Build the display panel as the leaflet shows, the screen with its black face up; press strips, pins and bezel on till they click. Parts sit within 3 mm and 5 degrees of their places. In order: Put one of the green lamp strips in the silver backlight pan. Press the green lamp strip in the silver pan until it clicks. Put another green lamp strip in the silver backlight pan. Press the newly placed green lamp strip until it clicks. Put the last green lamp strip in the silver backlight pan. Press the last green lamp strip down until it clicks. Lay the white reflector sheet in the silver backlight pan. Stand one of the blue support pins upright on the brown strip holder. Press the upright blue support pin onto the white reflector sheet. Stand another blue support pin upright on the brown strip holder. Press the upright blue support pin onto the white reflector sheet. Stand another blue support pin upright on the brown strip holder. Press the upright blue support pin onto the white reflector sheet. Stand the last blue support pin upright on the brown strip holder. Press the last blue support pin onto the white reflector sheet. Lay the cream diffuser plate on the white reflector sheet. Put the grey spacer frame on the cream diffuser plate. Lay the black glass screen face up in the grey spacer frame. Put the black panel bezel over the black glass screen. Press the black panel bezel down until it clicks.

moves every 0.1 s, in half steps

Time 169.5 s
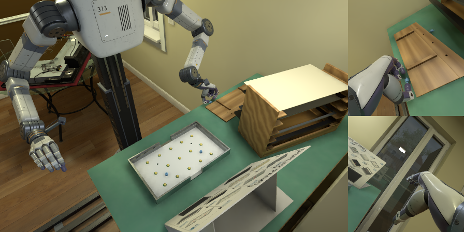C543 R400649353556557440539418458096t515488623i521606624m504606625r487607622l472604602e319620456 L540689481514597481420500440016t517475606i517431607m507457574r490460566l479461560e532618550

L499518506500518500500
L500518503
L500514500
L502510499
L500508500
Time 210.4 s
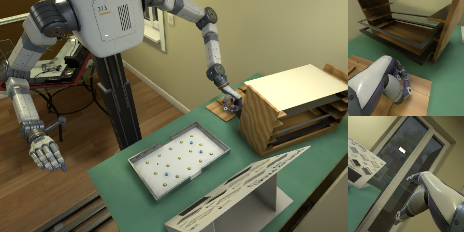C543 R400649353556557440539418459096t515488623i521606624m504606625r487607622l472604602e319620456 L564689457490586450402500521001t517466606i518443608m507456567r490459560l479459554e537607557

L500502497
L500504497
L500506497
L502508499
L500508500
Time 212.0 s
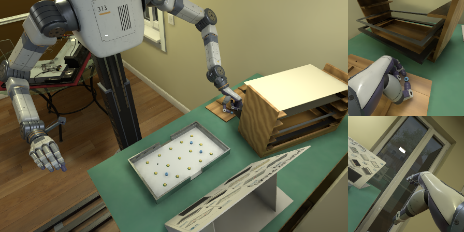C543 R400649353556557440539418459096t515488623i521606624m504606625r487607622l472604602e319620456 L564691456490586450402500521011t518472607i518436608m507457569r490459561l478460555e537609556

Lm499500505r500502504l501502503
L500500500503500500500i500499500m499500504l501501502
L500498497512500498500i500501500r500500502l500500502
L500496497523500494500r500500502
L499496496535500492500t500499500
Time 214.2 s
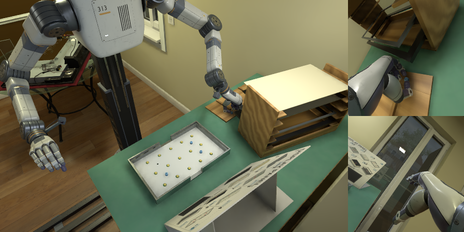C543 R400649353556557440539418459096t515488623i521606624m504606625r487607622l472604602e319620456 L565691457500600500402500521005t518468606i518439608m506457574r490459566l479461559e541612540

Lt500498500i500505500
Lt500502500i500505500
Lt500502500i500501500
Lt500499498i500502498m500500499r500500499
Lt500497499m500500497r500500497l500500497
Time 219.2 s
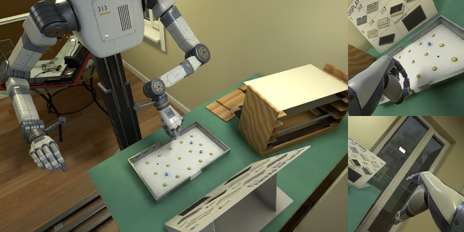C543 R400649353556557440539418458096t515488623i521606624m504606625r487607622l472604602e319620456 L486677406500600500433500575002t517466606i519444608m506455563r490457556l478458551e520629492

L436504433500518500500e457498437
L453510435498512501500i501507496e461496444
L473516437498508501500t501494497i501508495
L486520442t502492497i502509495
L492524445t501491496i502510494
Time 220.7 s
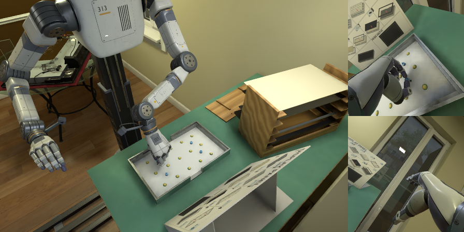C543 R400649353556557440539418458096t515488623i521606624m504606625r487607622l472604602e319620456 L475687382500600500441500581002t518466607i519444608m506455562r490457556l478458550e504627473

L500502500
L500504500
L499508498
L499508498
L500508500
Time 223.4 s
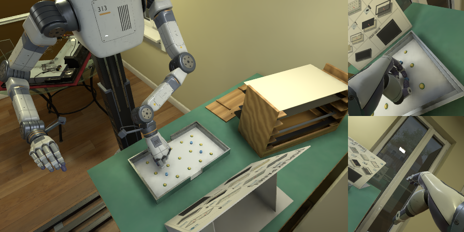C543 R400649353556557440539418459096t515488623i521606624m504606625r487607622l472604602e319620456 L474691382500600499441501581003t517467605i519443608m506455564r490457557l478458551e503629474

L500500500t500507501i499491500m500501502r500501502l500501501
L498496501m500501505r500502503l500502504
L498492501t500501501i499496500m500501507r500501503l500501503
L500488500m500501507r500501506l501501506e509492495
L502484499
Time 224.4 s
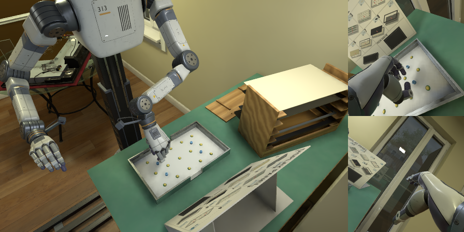C543 R400649353556557440539418459096t515488623i521606624m504606625r487607622l472604602e319620456 L474678382500600499441501581010t517471607i518435608m506457574r490460566l479461559e506626473

L500446500
L500460500e511484491
L502476499
hold
hold
hold
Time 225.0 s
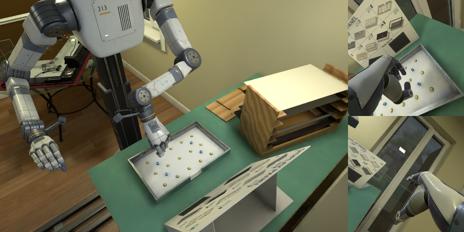C543 R400649353556557440539418459096t515488623i521606624m504606625r487607622l472604602e319619456 L474670382500600499441501581010t517471607i518435608m506457574r490460566l479461560e509623471

B500504500
B500517500
B500533500
B500544500
B500546501
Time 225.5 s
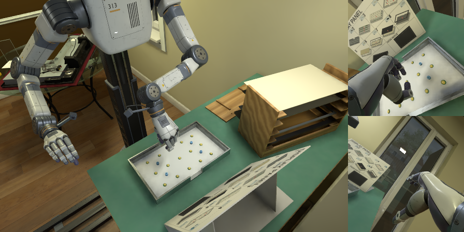C543 R411649362556557440539418458096t515488623i521606624m504606625r487607622l472604602e328619463 L486670391500600500441501581010t517471607i518435608m506457574r490460566l479461560e518623479

B500538501
B500522500
hold
hold
hold
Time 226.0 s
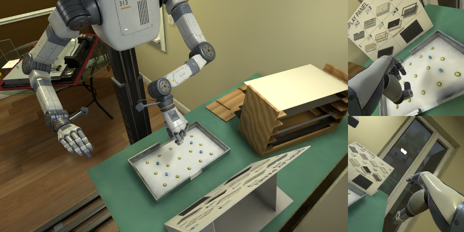C543 R417650367556557440539418458096t515488623i521606624m504606625r487607622l472604602e337620470 L491670396500600499441501581010t517471607i518435608m506457574r490460566l479461560e526623486

hold
L508498507500500500500
hold
L499500498
hold
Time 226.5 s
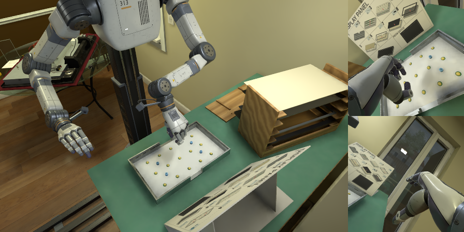C543 R418649367556557440539418459096t515488623i521606624m504606625r487607622l472604602e337619470 L492670396500600500441501581010t517471607i518435608m506457574r490460566l479461560e526623485

hold
hold
hold
R501488502e500490500 L501490502e500490500
R500474500e500474500 L500474500e500474500
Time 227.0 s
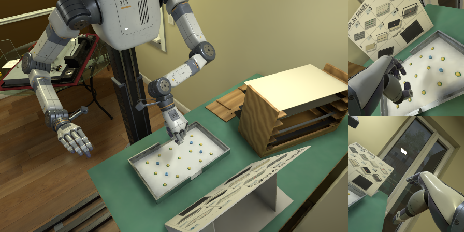C543 R418648367556557440539418459096t515488623i521606624m504606625r487607622l472604602e337619470 L492669396500600500441501581010t517471607i518435608m506457574r490460566l479461560e526623485

R499458498e500458500 L499456498e500458500
R500450500e499452498 L500448500e500452500
R500448500e497452500 L500448500e500452500
R500458500e500456500 L500458500e500456500
R500474500e503468500 L500474500e498466501
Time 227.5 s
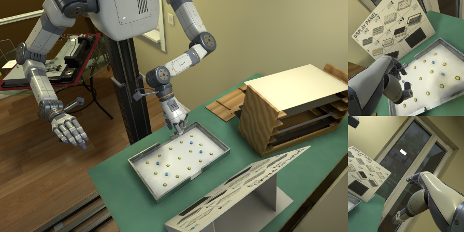C543 R418636367556557440539418459096t515488623i521606624m504606625r487607622l472604602e337608469 L492657396500600499441501581010t517471607i518435608m506457574r490460566l479461560e526611485

hold
hold
hold
hold
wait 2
Lt501502503i499498504m500500503
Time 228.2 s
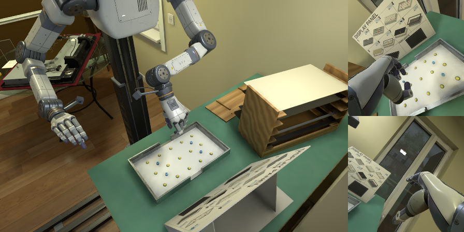C543 R418636367556557440539418459096t515488623i521606624m504606625r487607622l472604602e337606470 L492657396500600500441501581010t517471607i518435608m506457574r490460566l479461560e526609485

Lt501512513i499485514m499498519
Lt501526518i502471517m498478541
Lt500535513i506465510m498453546
Lt497528504i506479502m501441530
Li505489498m502463509
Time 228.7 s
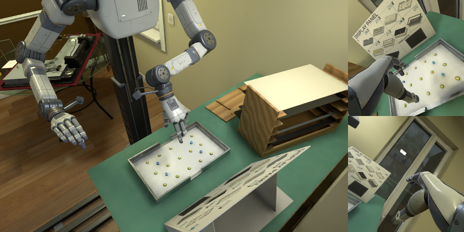C543 R418636367556557440539418459096t515488623i521606624m504606625r487607622l472604602e337606470 L492657396500600500441501581086t518506625i522397625m504414626r490460566l479461560e526609485

Lt498506498i502497499m502480500
Lt499503499
Lm500495500
hold
Lt499492501i500504501m500504499
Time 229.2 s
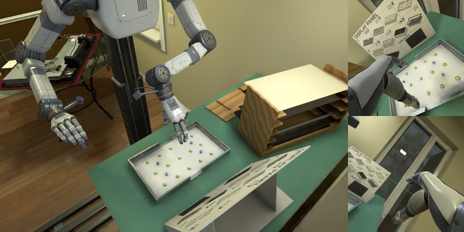C543 R418636367556557440539418459096t515488623i521606624m504606625r487607622l472604602e337606470 L492657396500600500441501581096t515512623i524394624m506394626r490460566l479461560e526609485

L501498504494508492500t500484501i500511501m500512500
L503496507485518484500t500485501i500514501m500512500
L507494512476534470500t500488500i500512500m500512500
L509494518473546460500t500487500i500511500m500512500
L512494521474552454500t500486500i500511500m500512500e556484535
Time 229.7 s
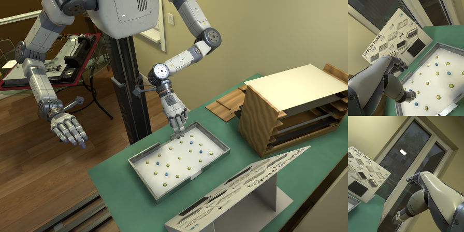C543 R418636367556557440539418459096t515488623i521606624m504606625r487607622l472604602e337606470 L494655398520596480467526591061t515490624i524414626m506413625r490460566l479461560e532609490

L512494521480554452500t500486500i500511500m500512500e557476529
L513496523487556449500t500489500i500511500m500512500e555468520
L515496522496554447500t500491500i500512500m500512500e551462513
L516496523503552446500t500492500i500513500m500512500e548454505
L516496523507552445500t500499500i500504500m500503500e544448501
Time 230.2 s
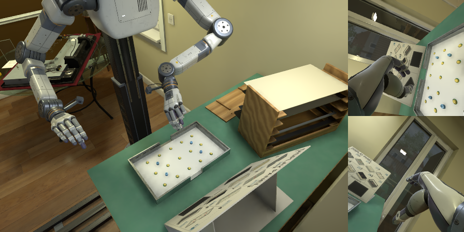C543 R418636367556557440539418459096t515488623i521606624m504606625r487607622l472604602e337606470 L499653403546578458527533590027t515474625i524433626m506432625r490460566l479461560e546601495

L517496525509552444500t501485496i499508498m500508498r500500498l500500499e544442498
L519496523510550446500t500496500i500504500m500505500r499500500l500501500e540440496
L523494525512550444500e538432493
L525492528515548445500t500495499i500504499m500503499r499500500e537426491
L531490532518548442500t502476491i498513496m500512495r500500497l501499498e534416488
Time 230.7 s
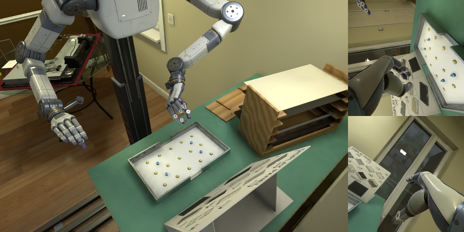C543 R418636367556557440539418459096t515488623i521606624m504606625r487607622l472604602e337606470 L505651409557556441572499569011t515465623i523439625m506438624r489460566l478461560e556585494

L533488535520546442500t500502500i500499500m500500501r501500500l501500500e527408483
L541482539523542443500t499509503m500496502e525408490
L545478543528538442500l500500501e522424502
L550474547532536441500e523430512
L554470551534532440500e518434513
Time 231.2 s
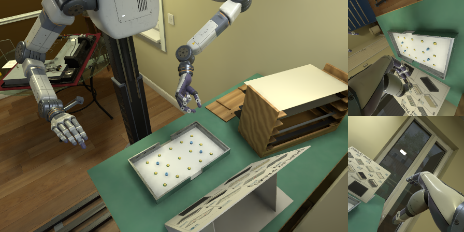C543 R418636367556557440539418459096t515488623i521606624m504606625r487607622l472604602e337606470 L516645420559540430577446534017t515469624i523437625m506437625r490460566l479461559e563564493

L558468553535528438500e518438516
L561466556537528437500e515446519
L563468560536528440500e518456529
L571468563533528442500e522470546
L579474570528526449500e530486573
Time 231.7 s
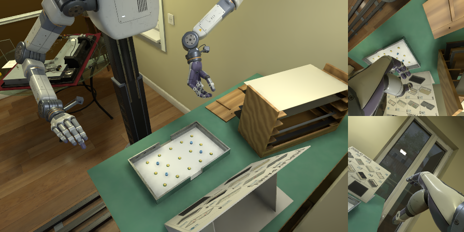C543 R418636367556557440539418459096t515488623i521606624m504606625r487607622l472604602e337606470 L533636434558530424541409496017t515469625i523437625m506437625r490460566l479461559e568552501

L583482572520524458500e535504600
L587490574512520470500e535518633
L588496571505518481500e527526658
L586498569503518487500e512526675
L588500571502518490500e494524677
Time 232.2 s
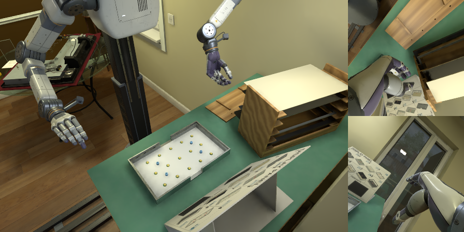C543 R418636367556557440539418459096t515488623i521606624m504606625r487607622l472604602e337606469 L554634452550525417520403483017t515469625i523437625m506437625r490460566l479461559e575555535

L588500571500516490500e479516671
L588500571498516491500e466504646
L590500571501518492500e459492628
L588500568501518492500e458486608
L592500560499516493500e461490583
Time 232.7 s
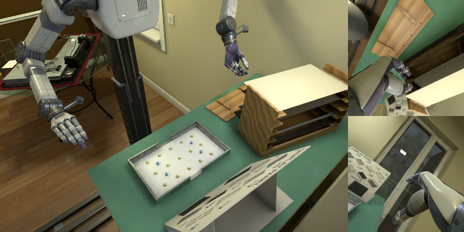C543 R418636367556557440539418459096t515488623i521606624m504606625r487607622l472604602e337606470 L577634470539522410510402481017t515469625i523437625m506437625r490460566l479461559e567556572

L596500546499512493500e468494556
L597500525
L594500502502504499500
L582498480500502500500
L567500472
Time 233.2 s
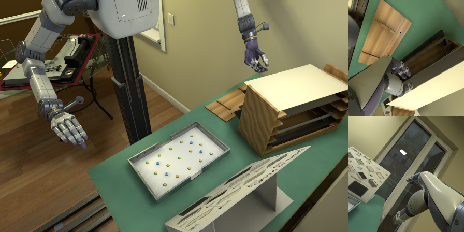C543 R418636367556557440539418459096t515488623i521606624m504606625r487607622l472604602e337606470 L599634472535520409508402481017t515469625i523437625m506437625r490460566l479461559e565554576

L547502475
L532500482
L515500490
hold
hold
hold
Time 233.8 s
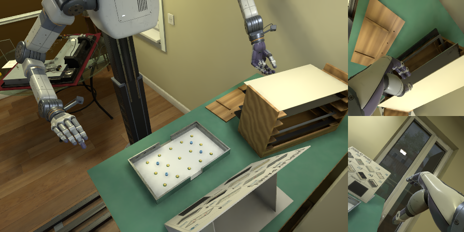C543 R418636367556557440539418459096t515488623i521606624m504606625r487607622l472604602e337606470 L605634468535520409507402481017t515469625i523437625m506437625r490460566l479461559e568554570

L502500496
L504498489
L508498481
L510498474
L510500471502500499500
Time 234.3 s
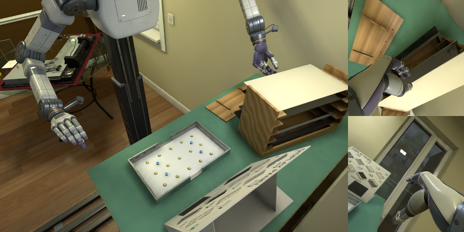C543 R418636367556557440539418459096t515488623i521606624m504606625r487607622l472604602e337606470 L606634465535521409508402481017t515469625i523437625m506437625r490460566l479461559e569554567

L510500474
L510500477
L510498477
L510498477
L508500478
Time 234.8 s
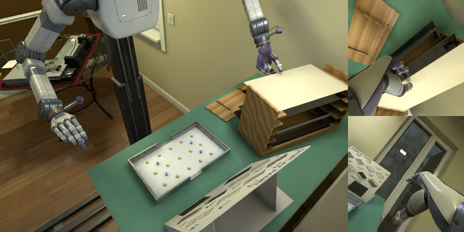C543 R418636367556557440539418459096t515488623i521606624m504606625r487607622l472604602e337606470 L609634459535521409507402480017t515469625i523437625m506437625r490460566l479461559e571554561

L508500481
L506500488
hold
L502500499
L500500500
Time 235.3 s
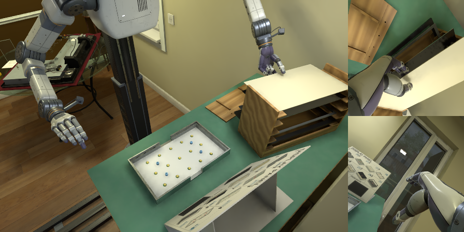C543 R418636367556557440539418459096t515488623i521606624m504606625r487607622l472604602e337606470 L610634456535521409507402480017t515469625i523437625m506437625r490460566l479461559e572554558

hold
hold
Lt500494500i500504500m500505500
hold
Lt500494500i500505500m500505500
Lt500495500i500505500m500505500
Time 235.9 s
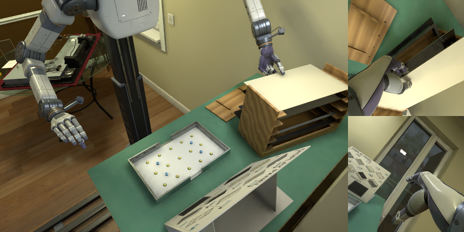C543 R418636367556557440539418459096t515488623i521606624m504606625r487607622l472604602e337606470 L610634456535521409507402480006t515463625i524442625m506442625r490460566l479461559e572554558

Lt500495500i500505500m500505500
Lt500495500i500505500m500505500
Li500505500m500501500
Lt501490496i499504498m500505497
Lt503473487i497512494m499512492r500500498l500500498
